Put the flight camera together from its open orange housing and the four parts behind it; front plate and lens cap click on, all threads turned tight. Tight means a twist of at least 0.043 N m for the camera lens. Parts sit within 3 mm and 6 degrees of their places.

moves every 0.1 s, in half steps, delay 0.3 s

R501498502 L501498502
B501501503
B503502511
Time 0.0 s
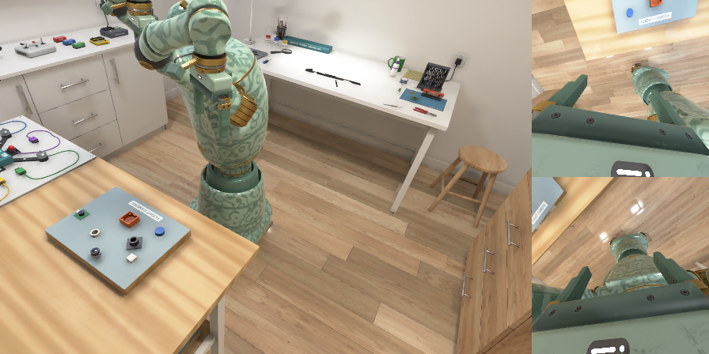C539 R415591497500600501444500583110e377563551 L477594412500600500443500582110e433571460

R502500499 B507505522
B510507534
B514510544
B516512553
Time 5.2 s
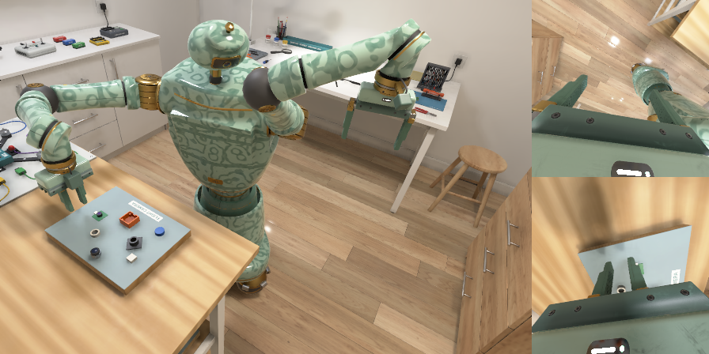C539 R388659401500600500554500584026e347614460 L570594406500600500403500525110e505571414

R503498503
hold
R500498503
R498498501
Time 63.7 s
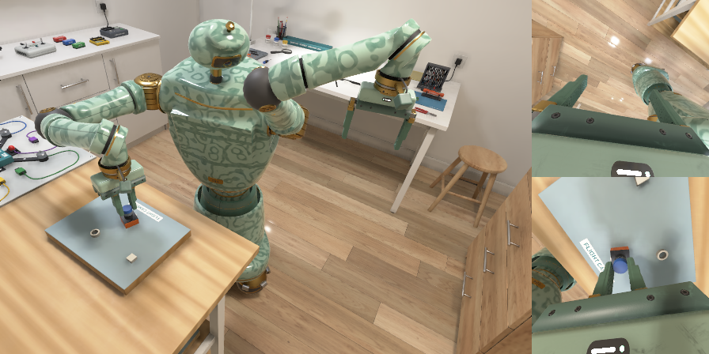C539 R422657397500600499431499428024e366621439 L570594406500600500403499525110e505571414

R500490503
R501488502
R500488500
R500494500
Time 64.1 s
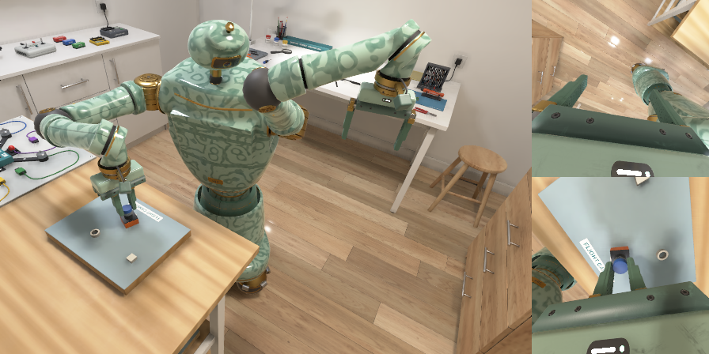C539 R422657397500600500431500428024e366620439 L570595406500600500403500525110e505571414

hold
hold
R501496502
R501494502
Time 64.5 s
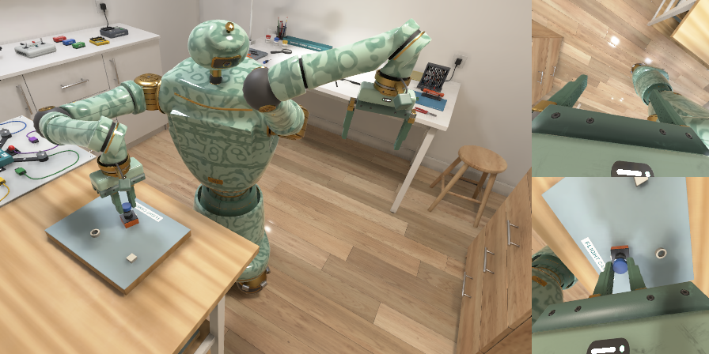C539 R422655397500600500431500428024e366619439 L570594406500600500403500525110e505571414

R500492500
R498492501
hold
hold
R501498502
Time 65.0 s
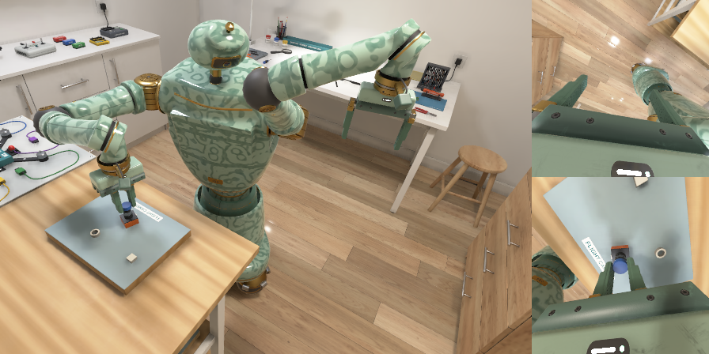C539 R422654397500600500431500428024e366618439 L570594406500600500403500525110e505571414

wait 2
R498504501
R498506501
R498508501
R501506502
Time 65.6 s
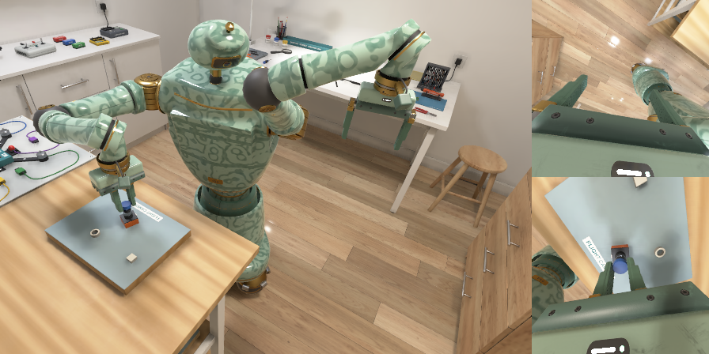C539 R422653397500600500431500428024e366618439 L570594406500600500403500525110e505571414

R501508502
R501508502
R498508501
R498508501
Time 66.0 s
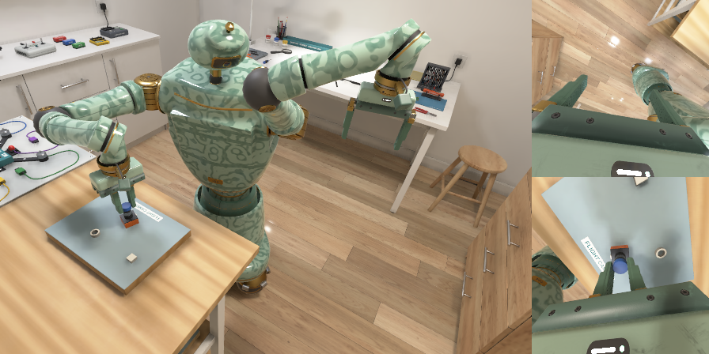C539 R422655398500600500431500428024e366619439 L570594406500600500403500525110e505571414

hold
R501500502
hold
hold
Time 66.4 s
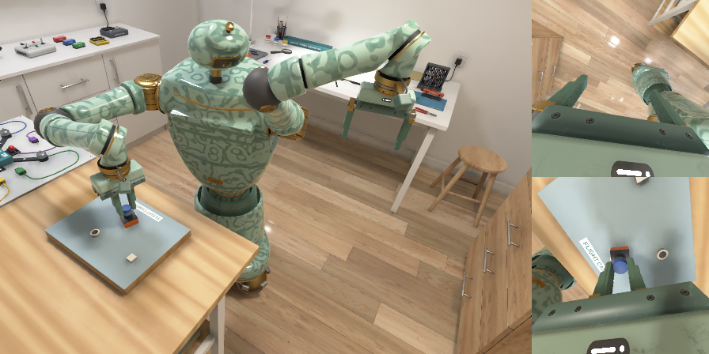C539 R422657398500600500431500428024e366620439 L570594406500600500403500525110e505571414

R501500502500500500514
hold
hold
hold
R498492501
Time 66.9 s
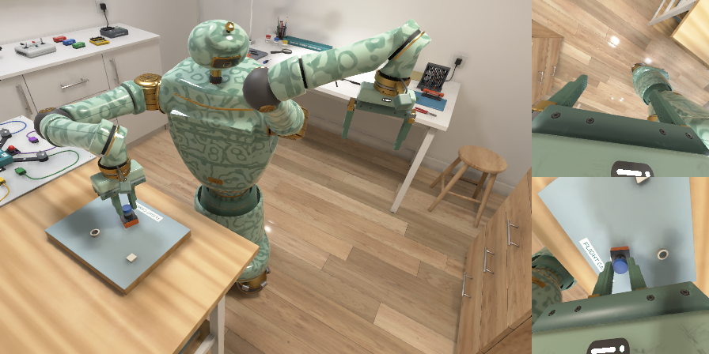C539 R422657398500600500431500428038e366620439 L570594406500600500403500525110e505571414

R498480501
R500474500
R501482502
hold
R500498500
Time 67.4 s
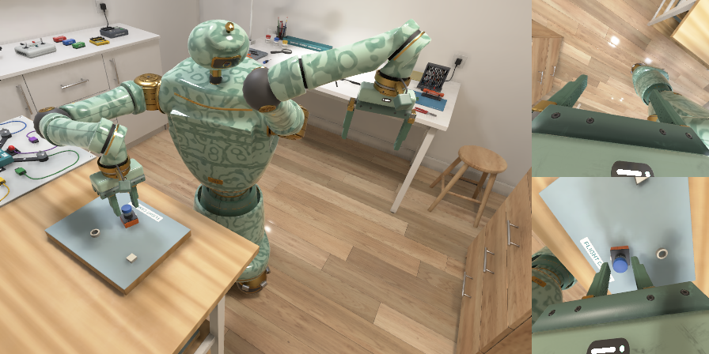C539 R422655398500600500431500428038e366619439 L570594406500600500403500525110e505571414

R500498500500500500462
hold
hold
hold
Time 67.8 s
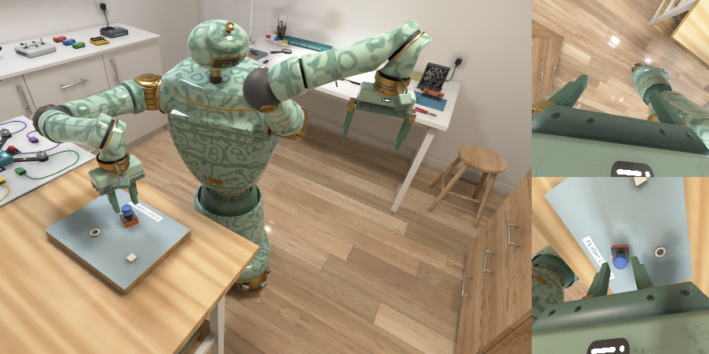C539 R422653398500600500431500428038e366618439 L570594406500600500403500525110e505571414

hold
R498504501
R498510501
R501516502
R501520502
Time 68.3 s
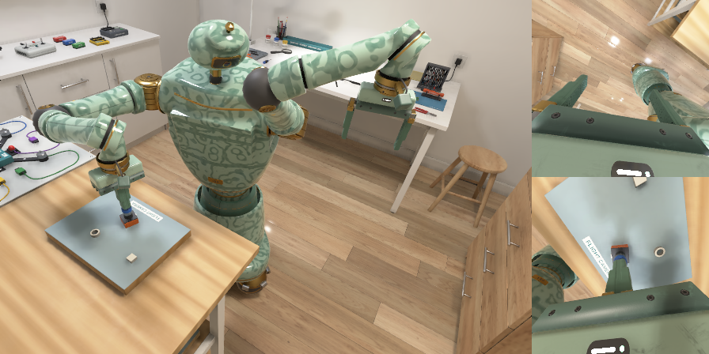C539 R422653398500600500431500428000e366618439 L570594406500600500403500525110e505571414

R500526500
R500530500
R500530500
R500528500
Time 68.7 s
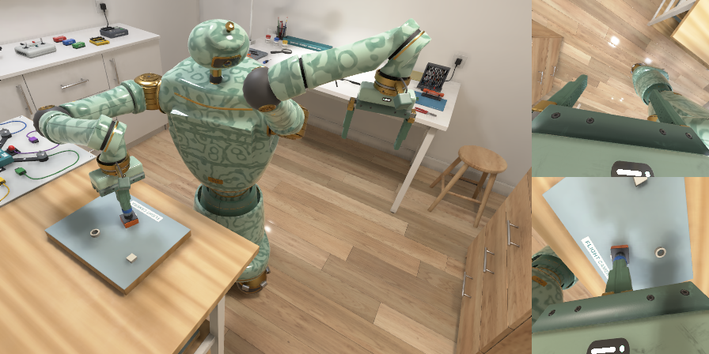C539 R422654398500600499431500428000e366619439 L570594406500600500403500525110e505571414

R500516500
R500504500
R501496502
R501490502500500500538
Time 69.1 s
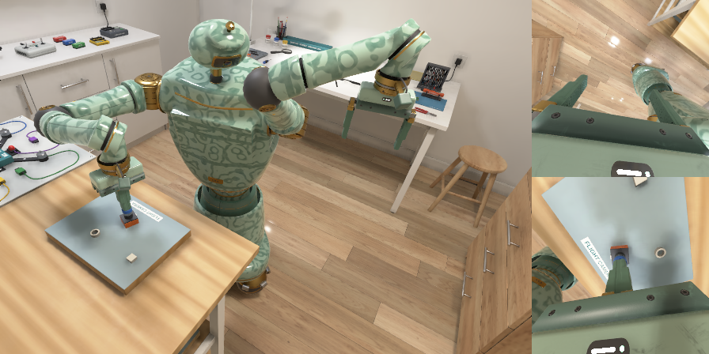C539 R422654398500600499431499428000e366619439 L570594406500600500403500525110e505571414

R501490502
hold
hold
hold
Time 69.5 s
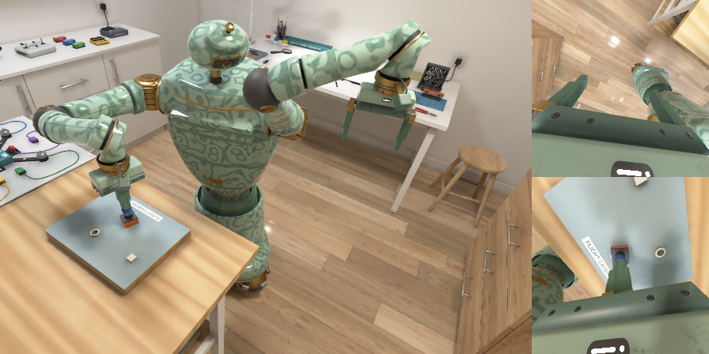C539 R422653398500600500431500428000e366618439 L570594406500600500403500525110e505571414

hold
hold
R498508501
R498516501
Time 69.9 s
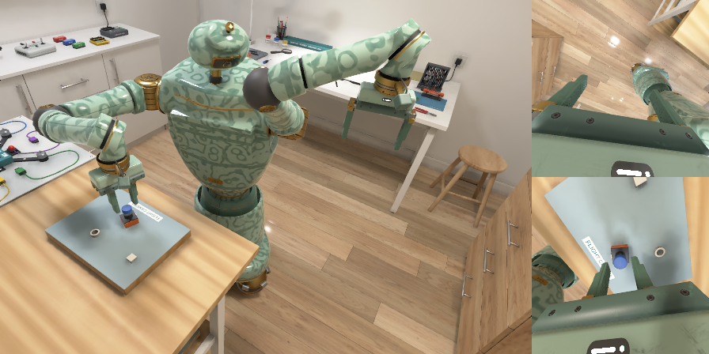C539 R422653398500600500431500428038e366618439 L570594406500600500403500525110e505571414

R500516500
R501508502
R501502502
hold
R500500500500500500478
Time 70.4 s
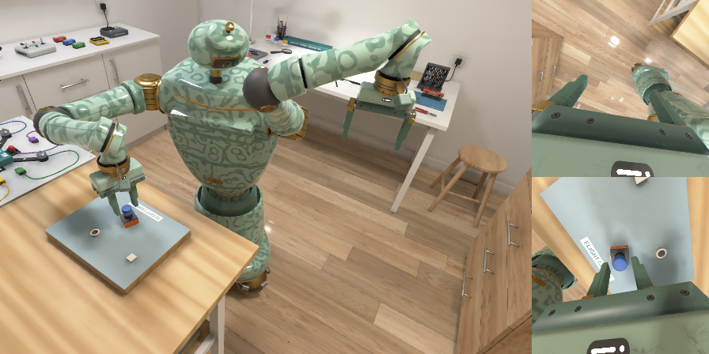C539 R422655398500600500431500428038e366619439 L570594406500600500403500525110e505571414

hold
hold
hold
hold
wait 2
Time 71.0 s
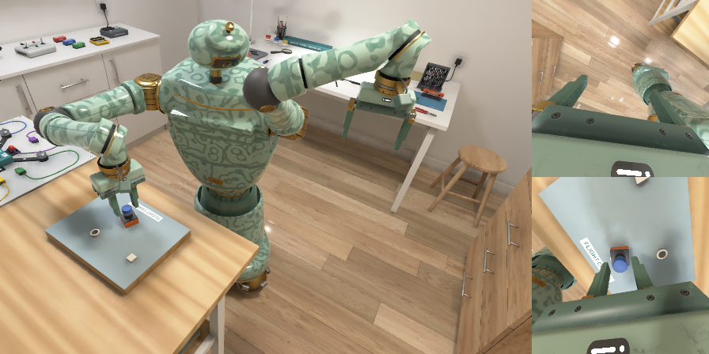C539 R422656397500600500431500428038e366620439 L570594406500600500403500525110e505571414

hold
hold
R500498503500500500490
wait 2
R500500500
hold
R501496502
R501492502
R501490502
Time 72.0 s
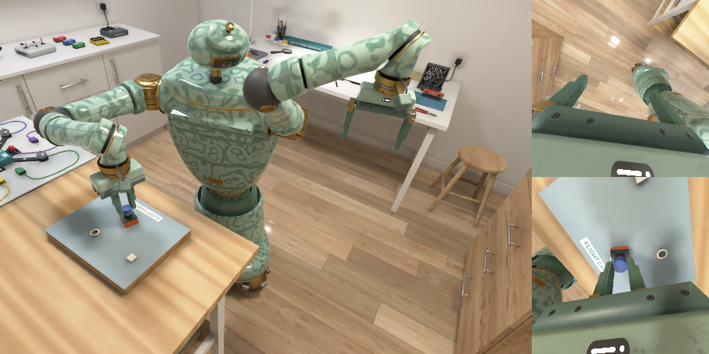C539 R422656398500600500431500428024e366620439 L570594406500600500403500525110e505571414

R500492500
hold
hold
hold
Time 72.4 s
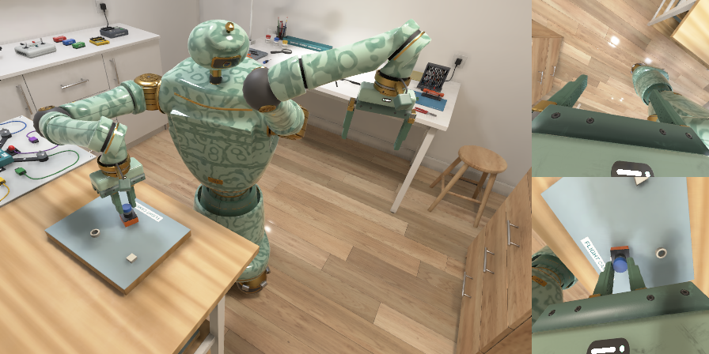C539 R422655398500600500431500428024e366619439 L570594406500600500403500525110e505571414

R500502503
R500504503
R500506500
R500504500500500500536
R501502502
hold
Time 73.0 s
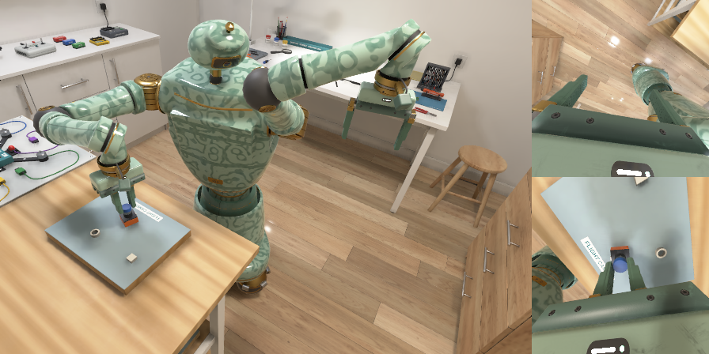C539 R422655398500600500431500428024e366619439 L570594406500600500403500525110e505571414

hold
R500496500
R500482500
R500462503
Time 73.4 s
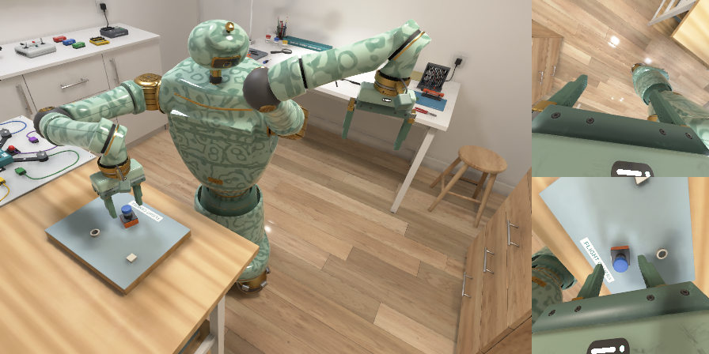C539 R422656398500600500431500428060e366620439 L570594406500600500403500525110e505571414

R504438507
R506418513
R512410524
R516416534
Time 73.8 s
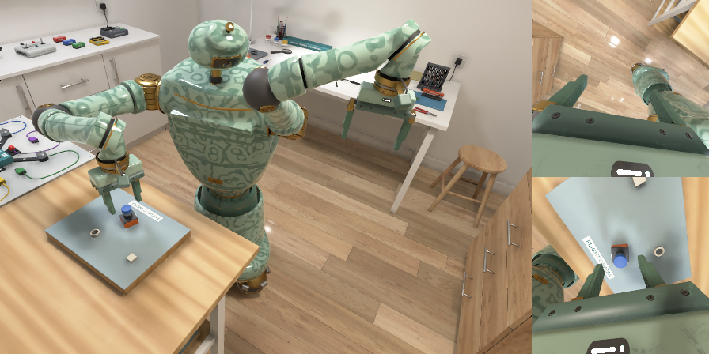C539 R422651398500600500431500428060e366617439 L570594406500600500403500525110e505571414

R515436530
R510458521
R503480510
R501492504
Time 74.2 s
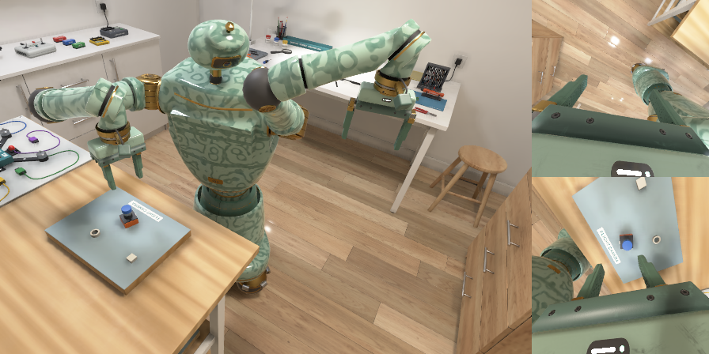C539 R424633403500600500431500428060e368605439 L570594406500600500403500525110e505571414

hold
hold
hold
hold
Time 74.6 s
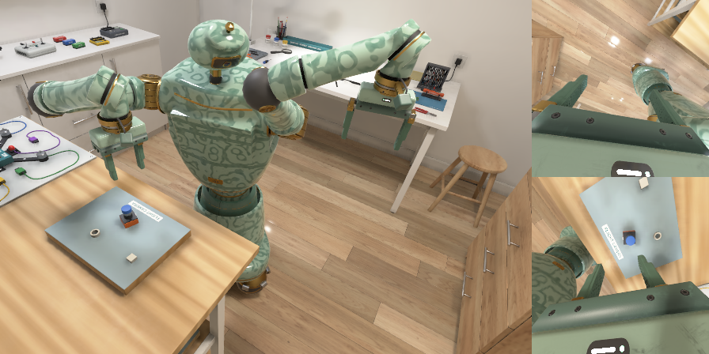C539 R425629404500600500431500428060e368601440 L570594406500600500403500525110e505571414

hold
hold
hold
hold
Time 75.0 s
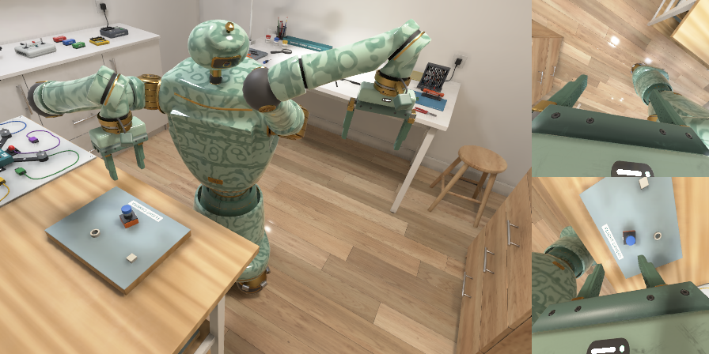C539 R425629404500600500431500428060e369601440 L570594406500600500403500525110e505571414

hold
hold
hold
hold
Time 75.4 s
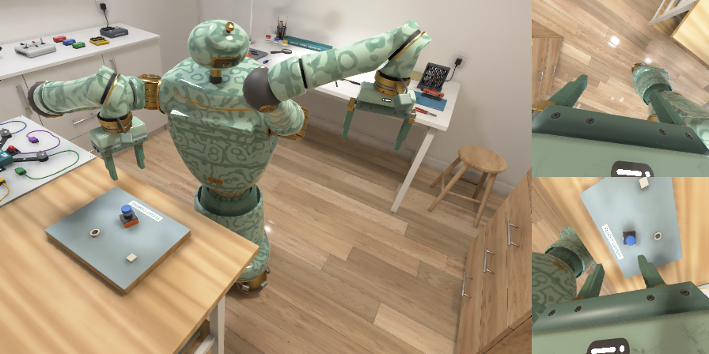C539 R425629404500600500431500428060e369601440 L570594406500600500403500525110e505571414

done
